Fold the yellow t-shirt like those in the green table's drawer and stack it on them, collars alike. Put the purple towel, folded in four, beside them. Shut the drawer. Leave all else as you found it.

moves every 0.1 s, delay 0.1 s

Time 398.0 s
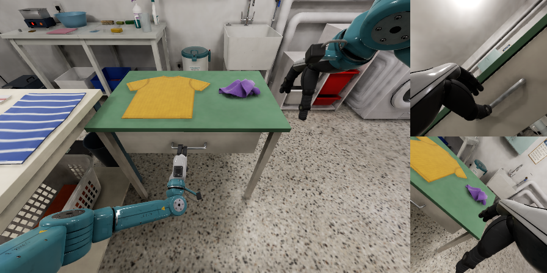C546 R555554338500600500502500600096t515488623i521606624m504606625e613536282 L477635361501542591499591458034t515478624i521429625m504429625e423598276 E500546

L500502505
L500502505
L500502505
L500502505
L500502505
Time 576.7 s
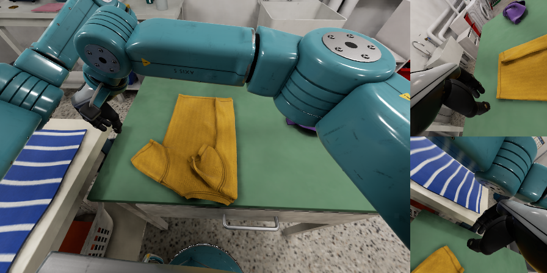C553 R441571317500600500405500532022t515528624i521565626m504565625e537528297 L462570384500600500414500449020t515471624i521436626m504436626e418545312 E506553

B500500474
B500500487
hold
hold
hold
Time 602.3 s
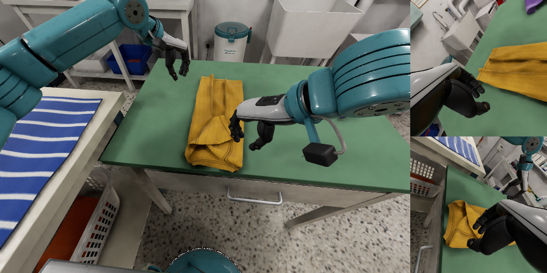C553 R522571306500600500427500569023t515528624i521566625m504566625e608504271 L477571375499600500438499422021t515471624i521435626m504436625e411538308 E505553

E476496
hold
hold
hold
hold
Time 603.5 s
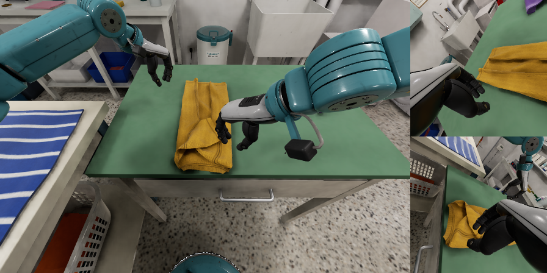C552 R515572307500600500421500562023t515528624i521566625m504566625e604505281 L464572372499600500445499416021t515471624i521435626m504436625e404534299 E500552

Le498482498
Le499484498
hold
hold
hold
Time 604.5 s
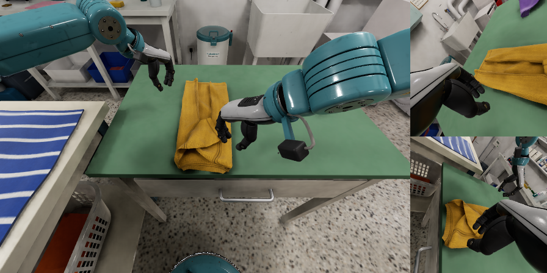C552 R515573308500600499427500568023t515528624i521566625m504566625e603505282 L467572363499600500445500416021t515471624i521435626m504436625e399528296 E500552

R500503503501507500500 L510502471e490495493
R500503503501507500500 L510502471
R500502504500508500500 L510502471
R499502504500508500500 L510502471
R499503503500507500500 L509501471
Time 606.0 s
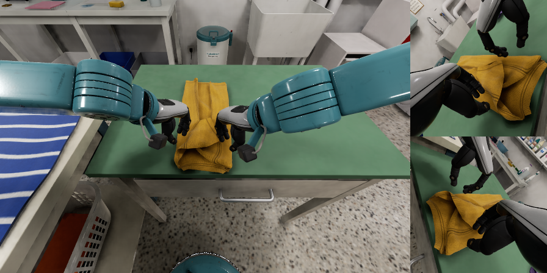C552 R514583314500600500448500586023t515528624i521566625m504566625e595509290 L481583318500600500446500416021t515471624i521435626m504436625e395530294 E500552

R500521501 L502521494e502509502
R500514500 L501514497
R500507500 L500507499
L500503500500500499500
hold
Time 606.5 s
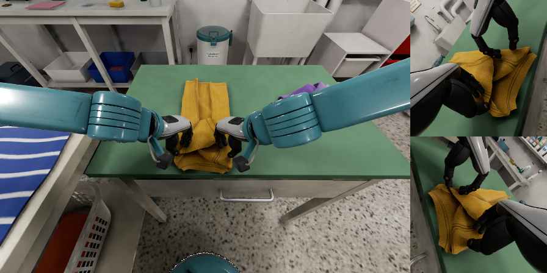C552 R514590315500600500448500585023t515528624i521566625m504566625e594514292 L482590317500600500446500416021t515471624i521435626m504436625e395534294 E500552

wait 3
L499500501
R501500501
L500500501
hold
hold
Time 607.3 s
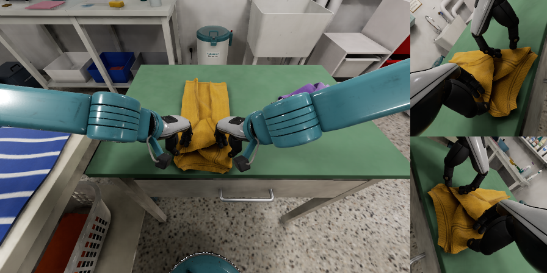C552 R514590315500600500448500586023t515528624i521566625m504566625e595514292 L482590317500600500446500416021t515471624i521435626m504436625e395534294 E500552

hold
R500501500 L500501500
R500503500 L500503500
R500504500 L500505500
R500505500 L500505500
R500504500 L500504500
L500503500
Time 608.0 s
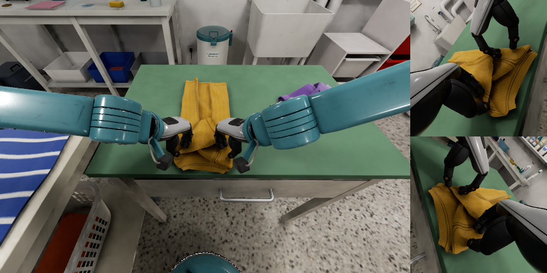C552 R514592315500600500448500586023t515528624i521566625m504566625e595515293 L482592317500600500446500416021t515471624i521435626m504436625e395535294 E500552

L500502500
R500501500 L500502500
hold
R500502500 L500502500
Lt500499500
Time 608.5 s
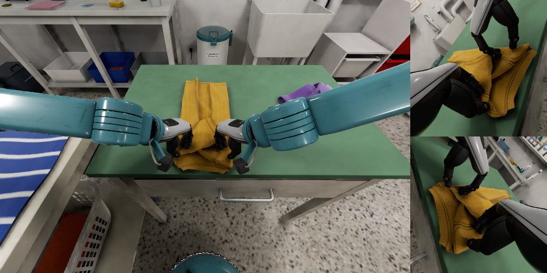C552 R514593315500600500448500585023t515528624i521566625m504566625e595515293 L482593317500600500446500416021t515471624i521435626m504436625e395536294 E500552

R500501500
R500501500 L500502500i501500499
R500502500
hold
Lt500501500
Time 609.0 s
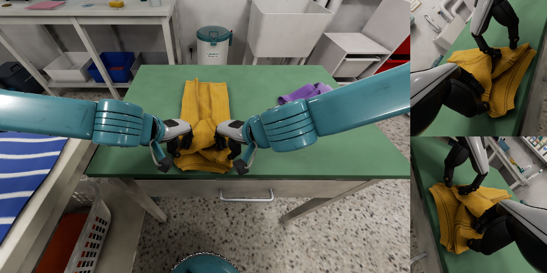C552 R514593315500600500448500586023t515528624i521566625m504566625e594516293 L482594317500600500446500416020t515470624i521436625m504436625e395536294 E500552

hold
Li500501501
hold
R500501498 L500501498
R500501494 L500502493t501501501
R500501491 L499502490i499500500
R500501491 L499502489
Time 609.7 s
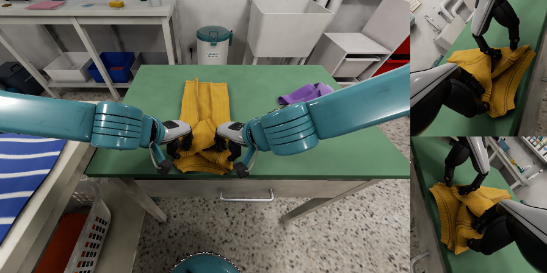C552 R514594313500600500448500585023t515528624i521566625m504566625e595516293 L482594315500600501446501416020t515471625i521436626m504436625e395536294 E500552

R500501491 L500502489t500501500
R500502490 L500502488
R500502490 L500502488
R499501490t500500501m501499500 L500502488
R500501490 L500502489i501500499
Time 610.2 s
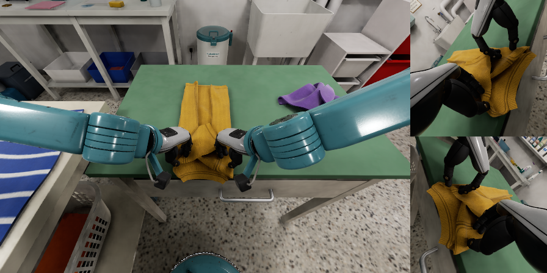C552 R514594308500600500448500586022t515529624i521566625m504566625e594517294 L482594309501600501446501416020t515470624i520436626m504436625e395537294 E500552

R500502490 L499502489
R500502493t500499500 L500502491
R500502496i500499500 L500502495
Rt500498500
Rt500497500m499500501 Li500500501
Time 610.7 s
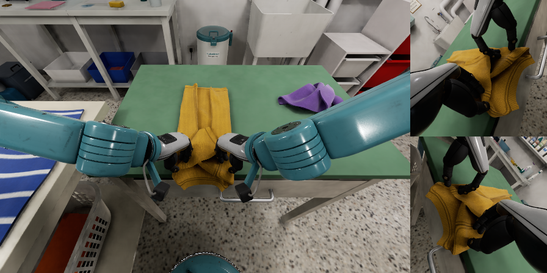C552 R514594305500600500448500586022t515529624i521565625m504565626e594518294 L482594306500600500446501416020t515470624i521436625m504436625e395538294 E500552

hold
Lt500502500
R500500500t500495500i500503500m500503500 L500500499t500506500i500497500m500497500
R500491500i500504500m500504500 L500491499t500507500i500495500m500495500
R500481502m500504500 L500481502t500507500i500495500m500495500
R502475510t500499500m500502500 L498475510499500501500t500502500m500498500
R504474520500501500500t500501500 L497475519t500499500i499500500
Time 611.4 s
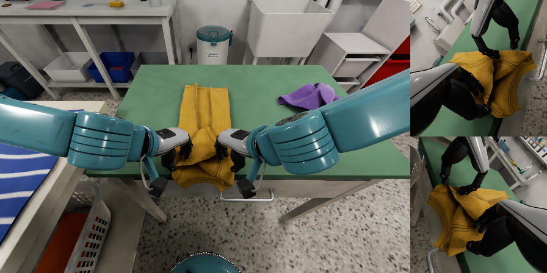C552 R514587307500600500448500586031t515524624i521569625m504569626e596513291 L481587308500600500446500416032t515477624i521431626m504431625e395533294 E500552

R506480529t500502500m500499500 L496480529t500498500i500501500m500501500
R507487534500501500500i500499500e505492493 L494486534500499500500t500498500e496490496
R507490537500502500500 L494490536e498493498
R507490537 L494491537500498500500e500495500
R507490537500501500500 L494491537e502497501
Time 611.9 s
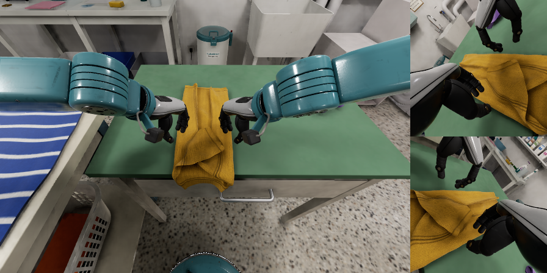C552 R518579324500600499450501587028t515525624i521568625m504568626e598508288 L479579325499600499448498415029t515475624i521432626m504432625e393528292 E500552

R508490537501502500500 L494490536501499500500e504497502
R508490536 L494491536501499499500e505498503
R507491536500501500500 L494491537501498500500
R507491537500501500500 L494491536
R507490537 L495491535500499500500
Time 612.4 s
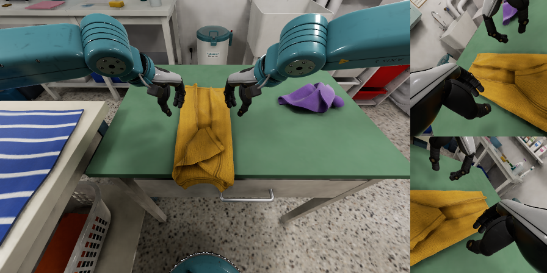C552 R522574344500600499452501588028t515525624i521568625m504568626e596509289 L476574345499600499450499414028t515475624i521432626m504432625e397527294 E500552

R507490536501502500500 L494491536500498500500
R507491534 L495491535
R506493527 L496493526
R503495517500501500500 L497496516
R501498507 L498498508
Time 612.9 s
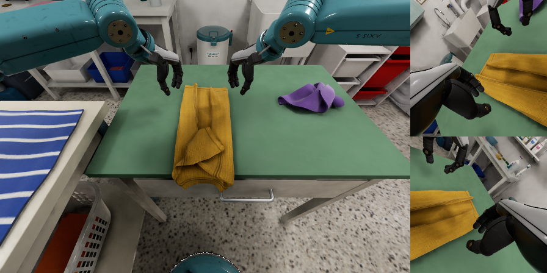C552 R525570360500600499454501589028t515525624i521568625m504568626e592511293 L473570360499600499451499413028t515475624i521432626m504432625e402527298 E500552

R501499502
hold
hold
B502500500
B511500499
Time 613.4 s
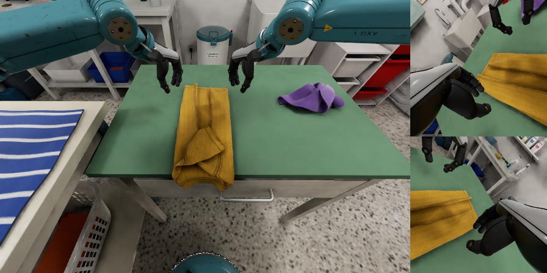C552 R526569360500600500455500589028t515525624i521568625m504568626e592511293 L473570361499600499451499413028t515475624i521432626m504432625e403527298 E500552

B523500499
B531500499
B527500499
B514501499
hold
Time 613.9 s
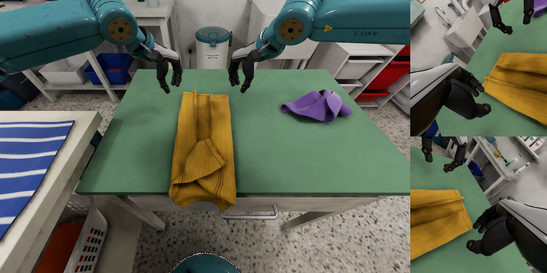C552 R526570360500600499455501589028t515525624i521568625m504568626e592511292 L473570361499600499451499413028t515475624i521432626m504432625e402527297 E500552

hold
hold
hold
hold
hold
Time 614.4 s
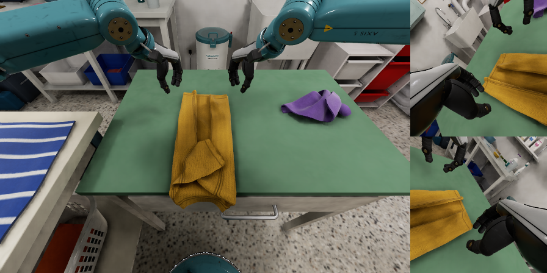C552 R526570360500600500455501589028t515525624i521568625m504568626e592511293 L473570361499600499451499413028t515475624i521432626m504432625e403527298 E500552

R498502505t500499500i500501500m500501500 L502502506t500501500i500499500m500499500
R496505512500501500500 L504505513500499500500
R494508517500502500500 L506508520500498500500
R492510519 L507509523500497500500
R491510521500502500500 L508509524501497500500
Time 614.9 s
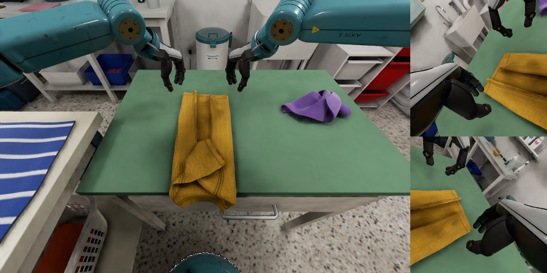C552 R523573367501600499456501590030t515525624i521569625m504569626e587514296 L476573369499600499453499412030t515476624i521431626m504431625e409529301 E500552

R492510521 L508509525501498500500
R492509521501502500500 L508510525501498500500
R492510521 L508510524501497500500
R493513519501502501500 L507513522
R494517517 L506516520501498499500
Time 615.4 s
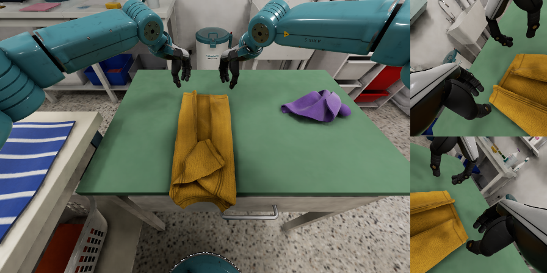C552 R519578378500600499459500591030t515525624i521569625m504569626e576520302 L480579382499600499457499410030t515476624i521431626m504431625e422533305 E500552

R496521512501501500500 L504521514
R497524506 L502524507
R499520502 L501520502e503507501
R500513500 L501513500
R500506500 L500506500
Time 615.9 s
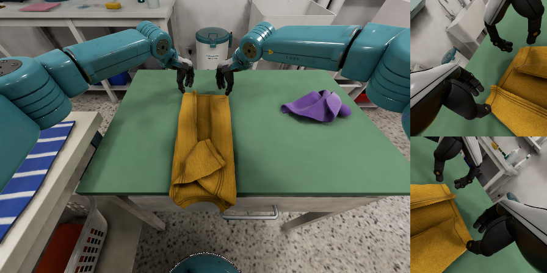C552 R518589381500600500460500592030t515525624i521569625m504569626e573527304 L481589386500600500458500409030t515476624i521431626m504431625e427538306 E500552

hold
hold
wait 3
L500500499
R501500499
hold
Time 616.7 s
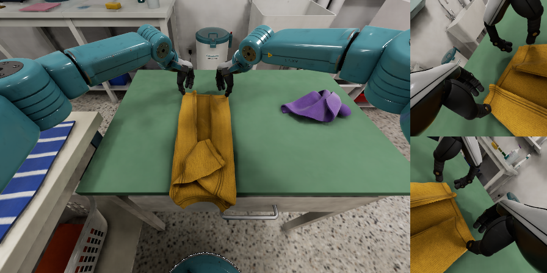C552 R518589381500600500460500592030t515525624i521569625m504569626e573527304 L481589385500600500458500409030t515476624i521431626m504431625e426538306 E500552

R500500500
hold
hold
R500502500 L501502500
R500505500 L501505500
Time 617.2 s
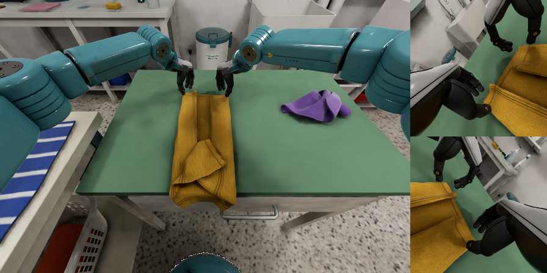C552 R518589381500600500460500592030t515525624i521569625m504569626e573527304 L481589385500600500458500409030t515476624i521431626m504431625e426538306 E500552

R500507500 L500507500
R500508500 L500508500
R500507500 L500507500
R500505500 L500505500
R500503500 L500503500
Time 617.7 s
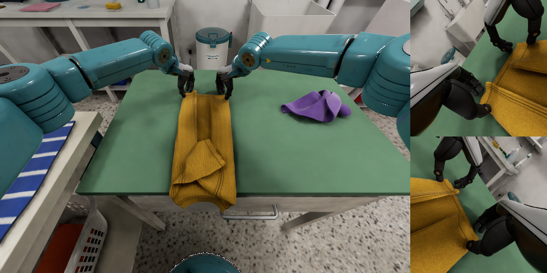C552 R518593381500600500460500592030t515525624i521569625m504569626e573529304 L481593385500600500458500409030t515476624i521431626m504431625e427540306 E500552

R500503500 L500503500
R500503500 L500504500
R500503500 L500504500
R500503500 L500504500
R500503500 L500504500
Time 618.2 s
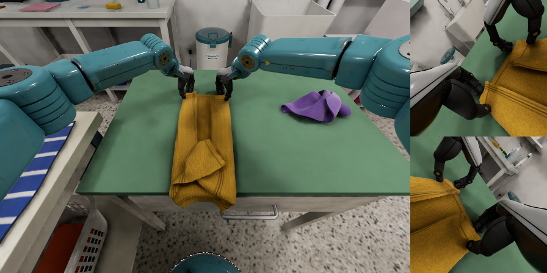C552 R518594381500600500460500592029t515525624i521569625m504569626e572530304 L481594386500600500458500409030t515476624i521431626m504431625e427541306 E500552

R500504500 L500504500
hold
L500504500
hold
Rt500499501
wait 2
Rt501498500
Lt500501501
R501504500t500506500i500495500m500494500 L500505500t500496500i500506500m500505500
R501504499t500505500 L499504498
R502504498t500505500i500494500m500494500 L498505497t500495500i500506500m500505500
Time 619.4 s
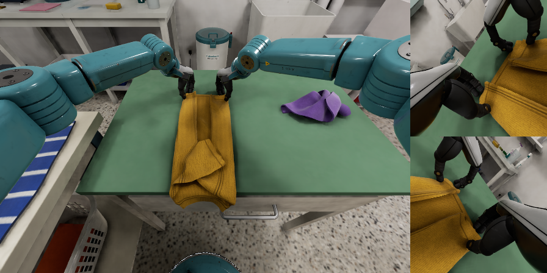C552 R518594381500600500460500592023t515527625i521565626m504565626e573530304 L481594385500600500458500409024t514473624i521435626m504434625e426541307 E500552

R502504498t500506500i500494500m500494500 L498504498t501496500i500506500m500505500
R502504498i500494500m500494500 L498504498t501496500i500506500m500505500
R501504498t500505500i500494500m500494500 L498505498t501496500i500506500m500505500
R501504498t500506500i500494500m500494500 L498504498i500507500m500505500
R502504498t500506500i500494500m500494500 L498504498t500497501i500507500m500505500
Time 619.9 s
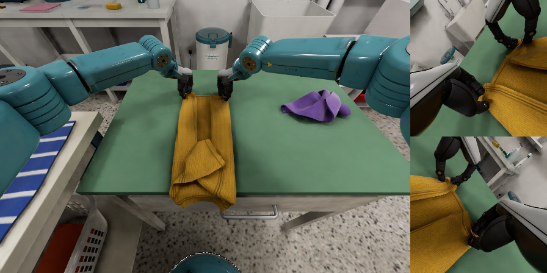C552 R519594380500600500460500592009t515533625i521557626m504556626e574529304 L481594384500600500458500409010t515467624i521443626m504441626e424541306 E500552

R502504498t500506499i500493499m500493499 L499505498t500497500i500508499m500505500
Rt500507499i500493499m500493499 L499505498t500496500i500509498m500506500
Rt500507500i500494499m500493499 L498505498t500495500m500506500
Rt500503499i500497499m501497498 Lm500506499
Rt501516495i499489496m501492496 Li499503499m500506499
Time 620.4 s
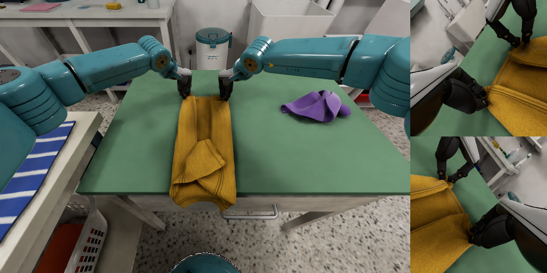C552 R519594379500600501460499592001t515536626i522551626m503552627e575528304 L480594383501600501458501409000t515464625i522448626m504448626e423541306 E500552

Rt502527489i498482492m502488494 Lt501488496i498511496m500506497
R501504500t503534485i497479490m501485493 Lt503477491i497518492m501509495
Lt504469486i496523489m501511493
hold
hold
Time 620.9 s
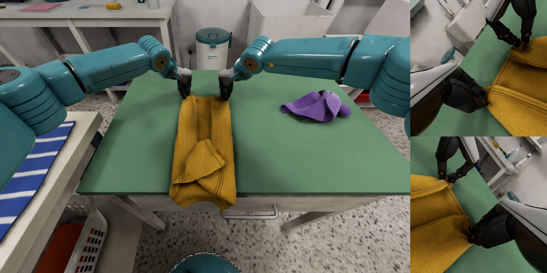C552 R519594379500600501460499592000t516536626i521550626m509552627e575528304 L480594383501600500458501409000t515462625i522449626m502453624e423541306 E500552

L499505500m503508496
hold
hold
Lm500510495
hold
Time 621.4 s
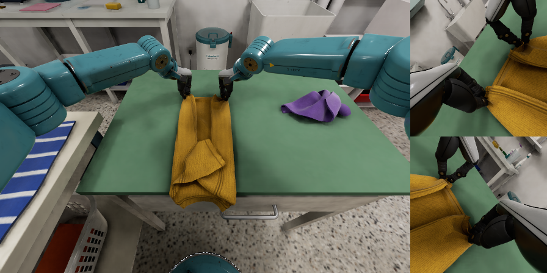C552 R519594379500600501460499592000t516536626i521550626m509552627e575528304 L480594383501600501458501409000t515462625i523449626m507451625e423541306 E500552

hold
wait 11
R500499498 L499500498
R500493496 L499493496499500501500
R500486494499500500500 L500485494
R500480492 L500479492
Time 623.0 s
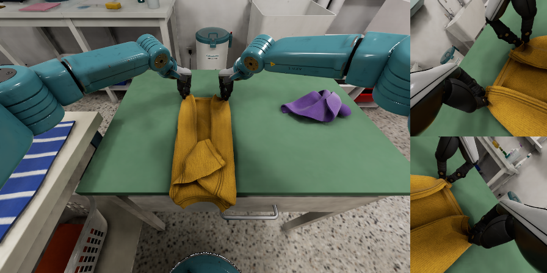C552 R519592378500600500460500592000t516536626i521550626m509552627e577526303 L480592381500600500458499409000t516463625i523450626m508451626e421539305 E500552

R500478492 L500479491
R500479491 L500479491
R499480491 L501479490
R499480490 L500480489
R500480489 L500480488
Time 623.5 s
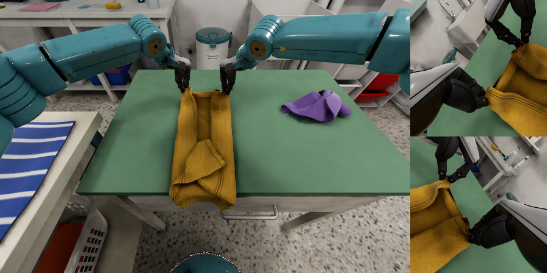C552 R519581373500600500460500592000t516536626i521550626m509552627e580519300 L480581376500600500458500409000t516463625i523450626m508451626e417533304 E500552

R500481488501500499500 L500481487500500500500e492486497
R500482486502500500500 L501482486502500500500
R500483485503500500500 L501483484503500500500
R500484484503500500500 L500484483504500500500
R499484483503500500500 L500484483504500500500
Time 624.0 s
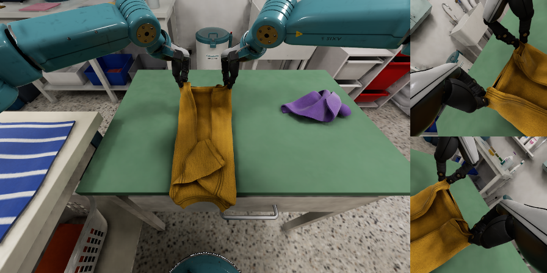C552 R519570366500600504460497592000t516536626i521550626m509552627e586511296 L480570369500600504458503409000t516463625i523450626m508451626e410527301 E500552

R499484483504500500500 L500485483503500500500
R500484484504500500500e507484490 L501484483503500500500
R500485484504500500500e507485490 L501484483504500501500
R500485484503500500500 L500485484504500500500
R500488487502500500500 L500488487
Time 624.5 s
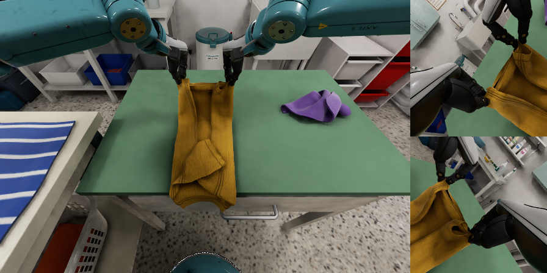C552 R518562357500599511460490591000t516536626i521550626m509552628e590505291 L480562360499599512458510410000t516463625i523450626m508451626e405523298 E500552

R500492492501500500500 L500493492501500500500
L501497496
hold
hold
hold
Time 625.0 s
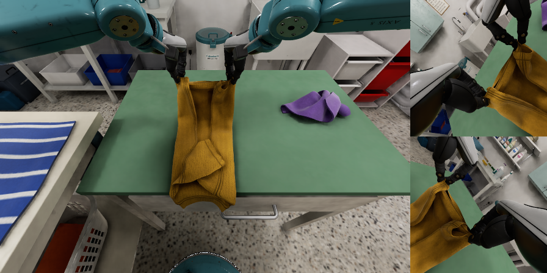C552 R518559354500599513460488591000t516536626i521550626m509552628e591503290 L480559357500599513458512410000t516463625i523450626m508451626e404522298 E500552

L500500500
hold
B497500500
R500500499501500500500 B487500500
B473500500
B459500499
R500498498 B449500499
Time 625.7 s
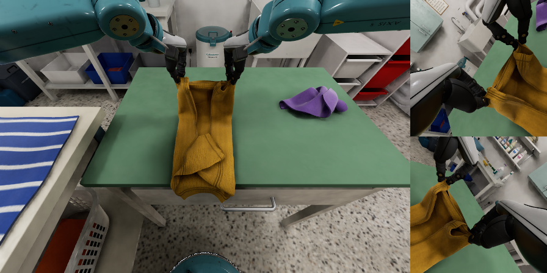C552 R518559354500599513460488591000t516536626i521550626m509552628e591503289 L480560357500599513458512410000t516463625i523450626m508451626e404522297 E500552

B444500499
B444500500
L500500500 B449500500
B458500499
B470500499
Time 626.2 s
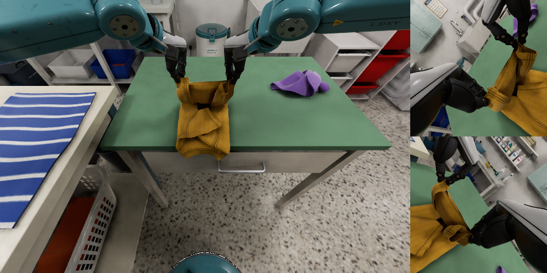C552 R518559354500599514461487591000t516536626i521550626m509552628e591504290 L481559357500599514458512410000t516463625i523450626m508451626e404522298 E500552

B484500500
hold
hold
hold
hold
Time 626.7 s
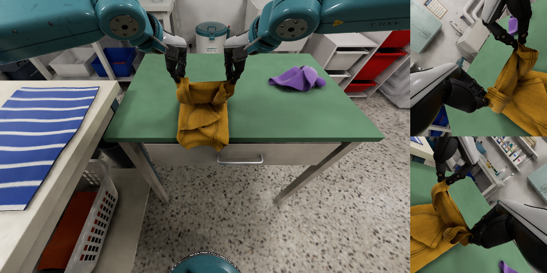C552 R518559354500599513460488591000t516536626i521550626m509552628e591503289 L480560357500599513458512410000t516463625i523450626m508451626e404522298 E500552

hold
hold
hold
hold
R500504496502500500500 L500504496502500500500
R499509492504500500500 L499509491504500500500
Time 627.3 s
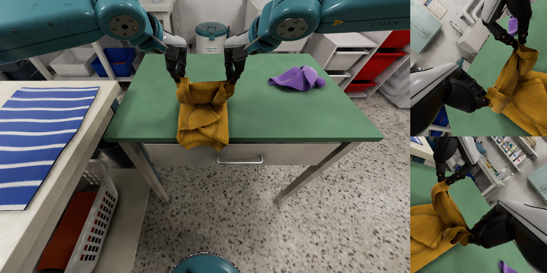C552 R518560354500599515460487591000t516536626i521550626m509552628e592504290 L481560356500599514458513410000t516463625i523450626m508451626e403522298 E500552

R499513488505500500500 L499513487505500500500
R499516486506500500500 L499516485506500500500
R499518485506500500500 L499517484506500500500
R499518484506499500500 L499517484506500500500
R499517484507499500500 L499517484507500500500
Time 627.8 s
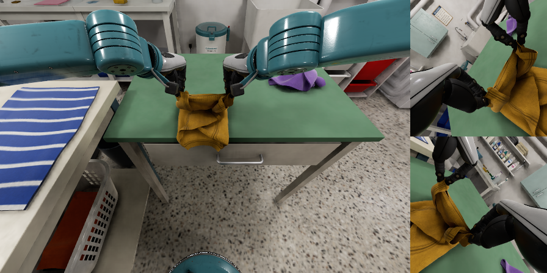C552 R517568347500597525460477589000t516536626i521550626m509552628e595507290 L480568349500597525458523412000t516463625i523450626m508451626e399528296 E500552

R499518485506500500500 L500517484506500500500
R499518485505500500500 L500518484505500500500
R499518485504500500500 L499518485504500500500e496510498
R499518486504500500500 L499518485503500500500e496509498
R499518486503500500500 L500517486503500500500e498511499
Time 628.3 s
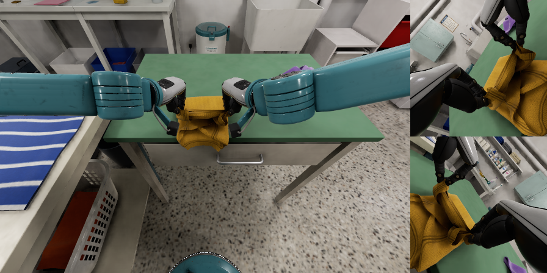C552 R517578339500594535460468586000t516536625i521550626m509552628e595515292 L479578341500594534458531415000t516463625i523450626m508451626e396534295 E500552

R499514489502500500500 L500514490503500500500e499510500
R499509493502500500500 L500509493
L500505496
R500501499 L500501499500500500500
L500500500
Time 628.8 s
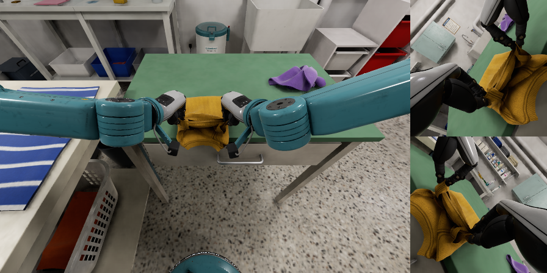C552 R516582336500593537460466585000t516536625i521550625m509552628e595518294 L479582337500593537459534416000t516463625i522450626m508451626e396537294 E500552

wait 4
R500500501 L500501501
hold
hold
hold
R500503498 L500502498
R500506496 L500505496
